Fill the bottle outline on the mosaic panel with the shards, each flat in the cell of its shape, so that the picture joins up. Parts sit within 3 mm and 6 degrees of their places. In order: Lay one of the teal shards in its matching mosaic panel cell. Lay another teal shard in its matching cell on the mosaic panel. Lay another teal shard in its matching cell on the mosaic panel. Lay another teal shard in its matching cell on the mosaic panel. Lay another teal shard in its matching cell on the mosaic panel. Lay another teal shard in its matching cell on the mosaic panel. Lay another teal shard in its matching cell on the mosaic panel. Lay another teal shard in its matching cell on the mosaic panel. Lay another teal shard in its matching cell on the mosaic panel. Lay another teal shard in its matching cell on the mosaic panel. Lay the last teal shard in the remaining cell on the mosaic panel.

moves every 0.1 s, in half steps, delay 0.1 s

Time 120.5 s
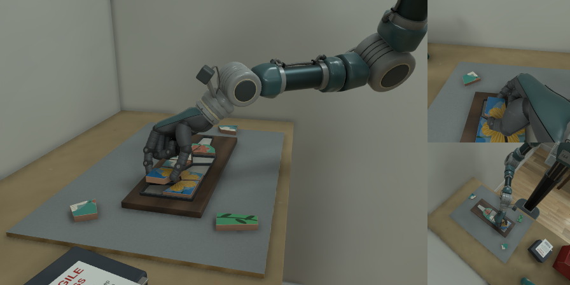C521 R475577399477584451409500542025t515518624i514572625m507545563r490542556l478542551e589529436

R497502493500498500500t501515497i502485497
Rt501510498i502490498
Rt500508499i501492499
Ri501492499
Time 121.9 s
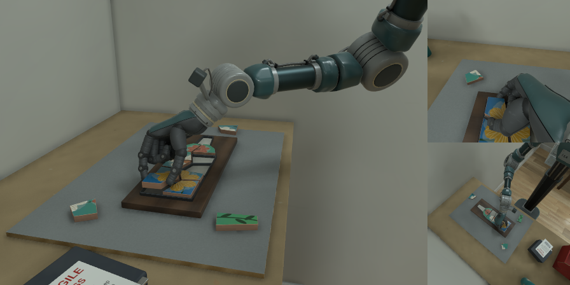C521 R475578399482585451409504542026t514518624i515573626m507545564r490543556l478542551e585529436

R501504497
R503504497
R501504497t500509499i501491498
Rt500511499i501489498m500500499
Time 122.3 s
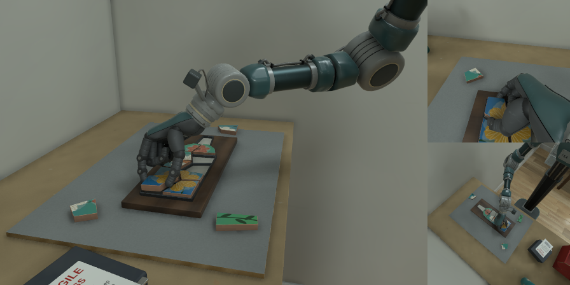C521 R475579399483586451409506542026t515518624i515573626m507545564r490543556l478542551e584529436

Rt500513498i502487497
Rt500516497i502486497
R501498497t500517497i502484497
hold
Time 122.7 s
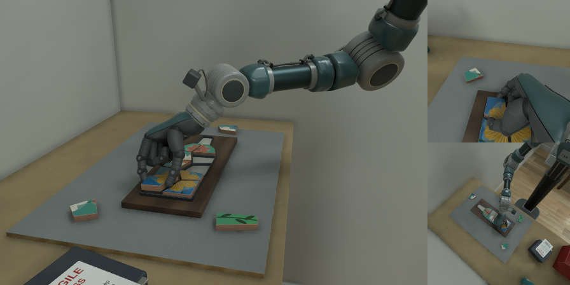C521 R474579399484586451409506542026t515518624i515572625m507545563r490543556l478542551e584529436

hold
Rt501517497
hold
R501500497t501511498i502490498
R501502497t500502500i500497500
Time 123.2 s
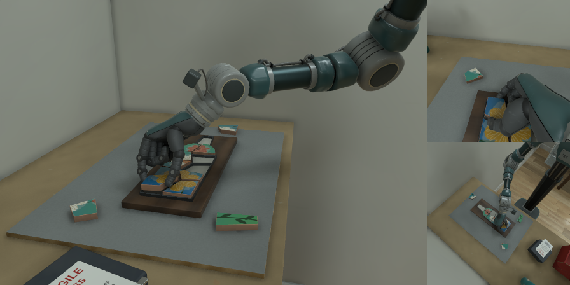C521 R474579399483586451409506542025t514518624i515572626m507545563r490543556l478542551e584529436

R503504497t500499500i500501500
Rt500498500i500501500
Rt499498500i500501500
Rt499497500i500502500
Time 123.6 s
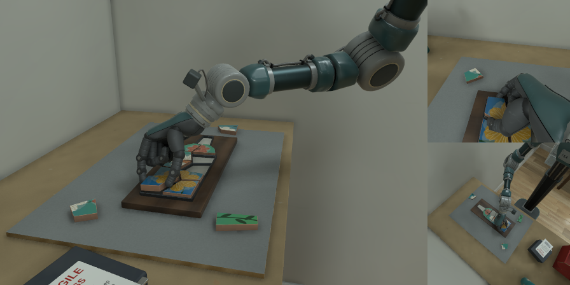C521 R474579399483586451409506542028t515517624i515575626m507545563r490543556l478542551e584529436

Rt499493500i500507499m500499503r500499502l500499501
Rt499492500m500499506r500500504l501497503
Rt499493500i500503500m500500506r500499504l500499503
Rt499495500m500500506l500499505
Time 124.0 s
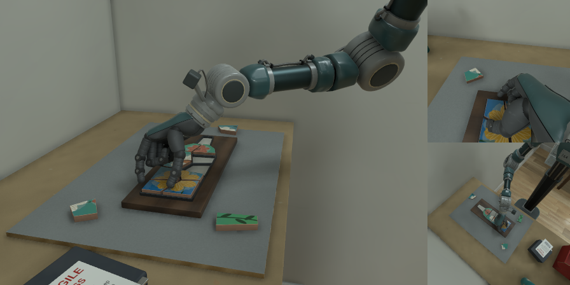C521 R474579399483586451409506542034t515513624i515580625m507544566r490542558l479541553e584529436

Ri500499500m500500505r500497504l500499504
R502500499t499498500m500500504r500498504l501499504
R502496499r500499504
R501488497t498500500
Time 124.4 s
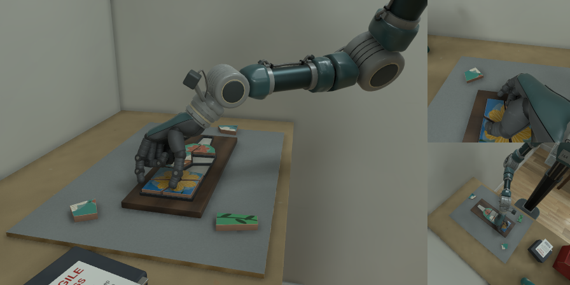C521 R475579399483586451409506542038t516509624i515580625m507544573r490540563l479539558e584529436

R504478494500502500500t499502500m500500501r500500502l500500501
R513472490502510499500t500504500
R527474480506520498500t501504500
R548478463511538495500
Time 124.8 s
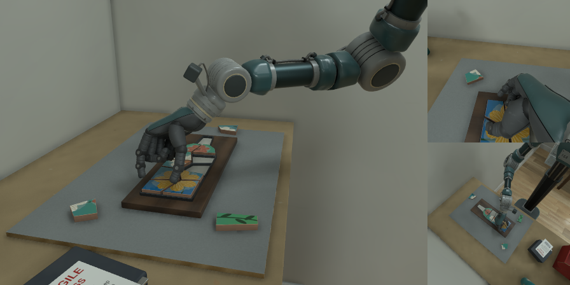C521 R476575398482586452411506544037t514510624i515580625m507544574r490540566l479539560e586529436

R566484451515556494500
R579490444516570491500e552544370
R585496439514578488500e525528392
R584502437514580486500e492514423
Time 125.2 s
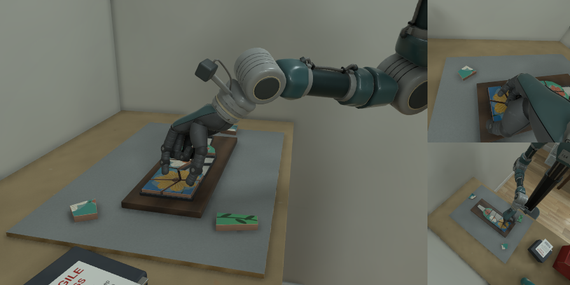C521 R490572389471591472439505579034t515513624i515580625m507544574r490540566l479539560e597539411

R581508440513578484500e480510424
R575514445510572483500e485506405
R566520449508562484500e492502406
R547522461505542487500e487500443
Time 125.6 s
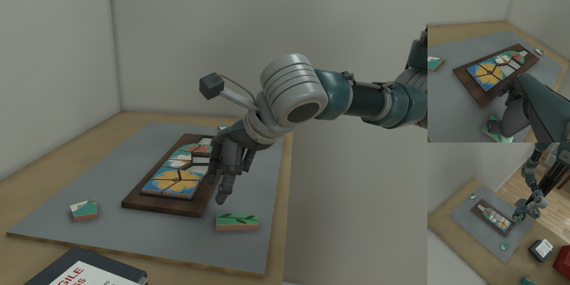C521 R507574378472596495489501599034t515513624i515580625m507544574r490540566l479539560e595540393

R528522478503526492500e485500478
R511514491500512496500e490500496
hold
hold
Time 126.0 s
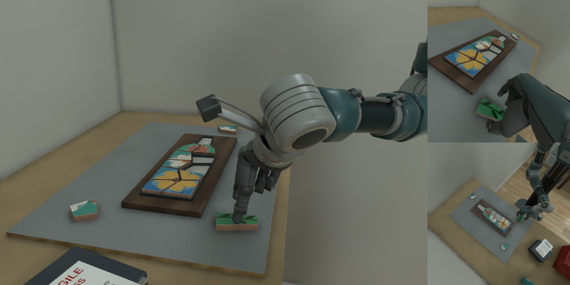C521 R512578375476597502506499600034t515513624i515580625m507544574r490540566l479539560e593540390

R501514497i500499500
R499526498t500504500i500495500
R499524498
R499514498t500504500i500495500
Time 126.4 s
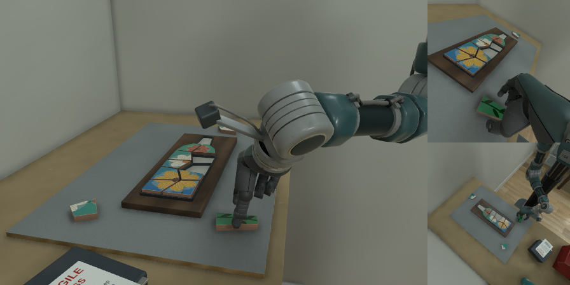C521 R512581375476597502506500600033t515514624i515579625m507544574r490540566l479539560e593540390

R501510497t500504500i500495500
R501508497t500504500i500495500
R502508499t500504500i500495500
R502508499t500504500i500495500
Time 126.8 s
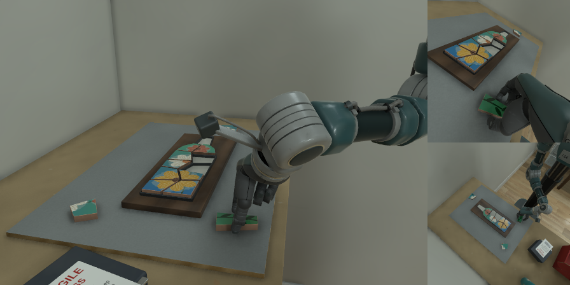C521 R511583374476597502505500600024t515519624i515572625m507544574r490540566l479539560e593540390

R502508499t500504500i500495500
R501506497t500504500i500495500
R501504497t500505500i500495500
R500502500t500501500i500498500
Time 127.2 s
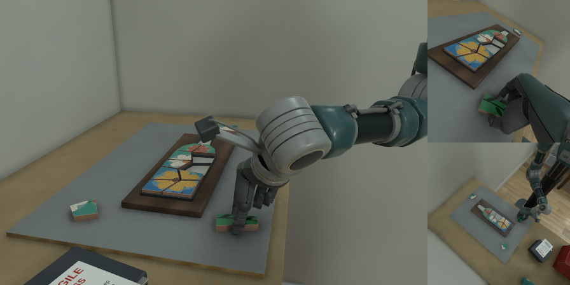C521 R511584375476597501506500600018t515523625i515567626m507544574r490540566l479539560e593540390

R500490506500496500500t500507499i501492498m500500499r500500499l500500499
R499476518500492500500t501514497i502486496m500500497r500500497l501500497
R492466544500480500500t501515496i502486495e506500556
R488464572500466500500t501509498i501492498m500500497r500500497l501501497e511498591
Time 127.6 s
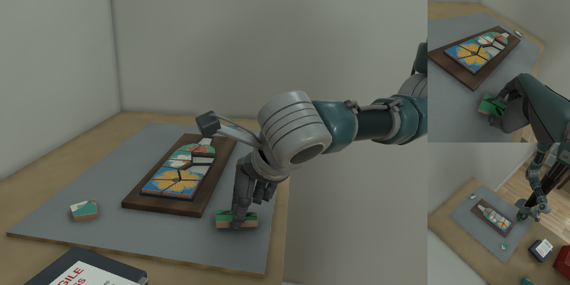C521 R511582376476597501503500600016t515524625i515565625m507544573r490540565l479539559e594540392

R484468597501456502500t501511497i501490497m500500497r500500497l501500497e521488619
R483474611500450500500t501512497i502489497m500500497r500500497l500500498e528476636
R479480617500446500500t501514496i502487496m500500497r500500497l500500498e530460646
R479486617501444502500t501516496i502485495m500500497r500500497l500500498e532446645
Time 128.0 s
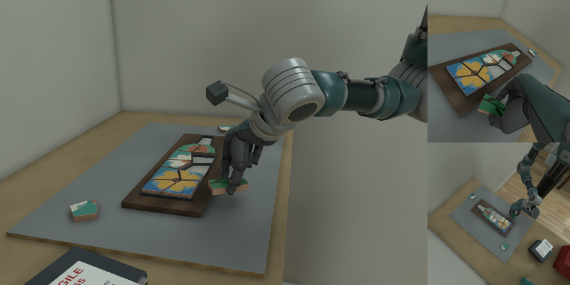C521 R508576395477597494473500596015t515524624i515565625m507544569r490540561l479539555e598538415

R479488617501444502500i502484495m500500497l500501498e530430641
R479492617500444500500t501516496m500500497r500501498l500501498e525416635
R479494617500444500500m500500497e519406624
R479498617500444500500e511400610
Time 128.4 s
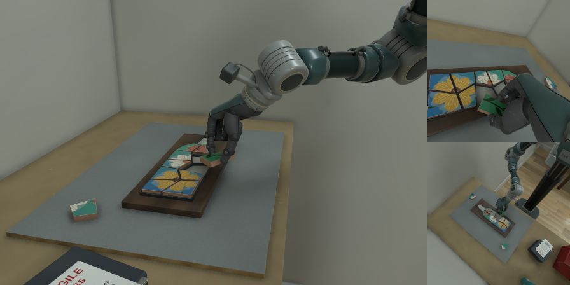C521 R503574423483597484432500574015t515524624i515565625m507544565r490540558l479540552e604519451

R477500618499444503500m500501498r499501499l500501499e498396596
R479504617499446503500
R483506605500452500500
R485508589500460500500r500502499
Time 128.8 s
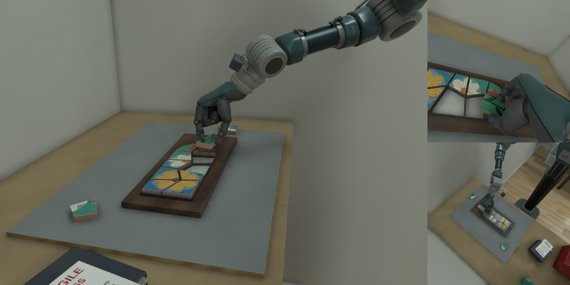C521 R499574445489597478411500545016t515524624i515565625m507545563r490541557l478541551e603503465

R488510565501470502500
R492510544501480502500
R498508520
Rt501515497i502486496
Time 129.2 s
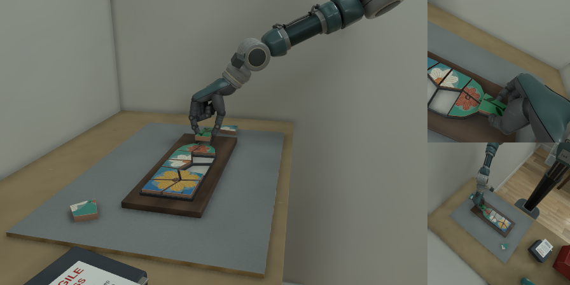C521 R496576460494597477403500523016t515524624i515565625m507545562r490543556l478541551e597493471

Rt501509498i502491498
Rt500507499i501494499
Rm500500501
Ri501493498
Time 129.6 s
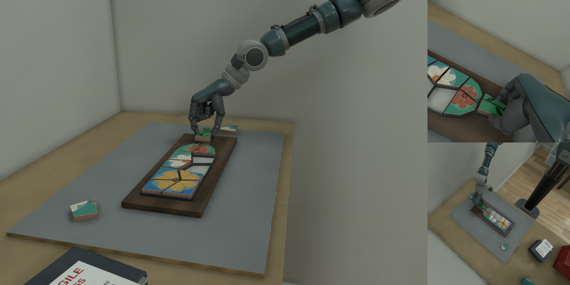C521 R496577461495597477402500522016t515524624i515566625m507545562r490543556l478541551e596493471

R501502497500498500500t501507499
R499508498495498498500
R497512499495498498500
R499512498
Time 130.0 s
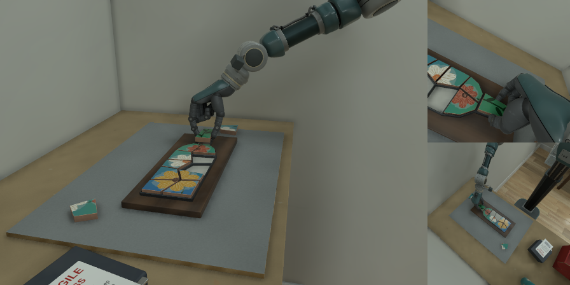C521 R496578461496597474402501521017t515524624i515566625m507545563r490543556l478541551e594494471

R500510496
hold
R503502497500500500500
hold
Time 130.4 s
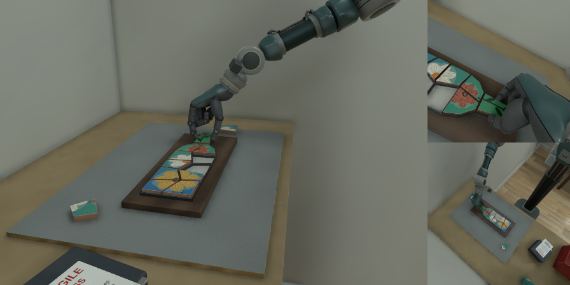C521 R495580461496596474402502521017t515524624i515566625m507545563r490543556l478541551e594495470

hold
hold
hold
hold
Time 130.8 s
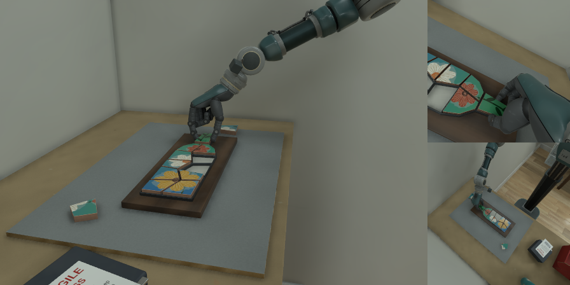C521 R496580461496596474402502521017t515524624i515566625m507545563r490543556l478541551e594495470

R502498495
hold
hold
Rt500506499i500494499r500500501
R503498497t500502500i500498500r500500501
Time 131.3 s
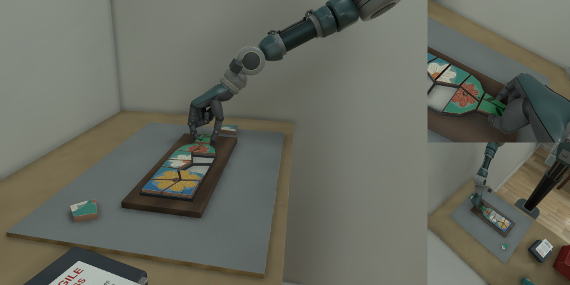C521 R496580461496596474402502521017t515524624i515566625m507545563r490543556l478541551e594495470

Rt500499500i501500500r500500499
Rt500499500i500501500r500500499
Rt500498500i500501500
Rt500498500i500502500
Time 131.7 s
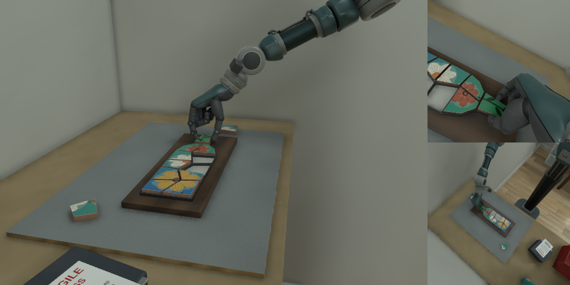C521 R496580461496596474402502521019t515523625i515567625m507545563r490543556l478541551e594494470

Rt500495500i500505500r500500501
Rt500491500i500513500m500499505r500498503l501498503
Rt500487500i500517500m500498507r500498506l501498505
Rt500488500i500515500m499498508r500499504l500499504
